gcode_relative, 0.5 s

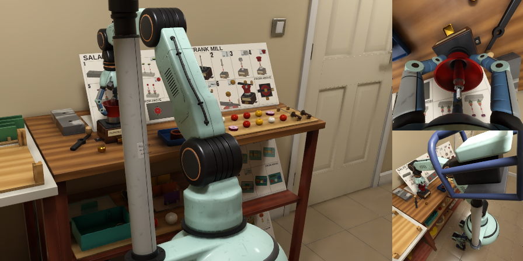R 546 36 105, 0 -1 -100, 82 57 0, 50, tips 0 -32 146, 29 17 146, -30 17 146. Base. Camera -824 517 600, 80 -48 -37, -50 -86 4

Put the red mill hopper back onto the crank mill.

G91 G1 X0.4 Y0.0 Z-7.8 A0.0 B0.0 C0.0 S55.6
M100 (thumb) 0.0 -13.7 3.4
M100 (index) 16.8 10.7 5.0
M100 (middle) -17.3 9.7 5.5
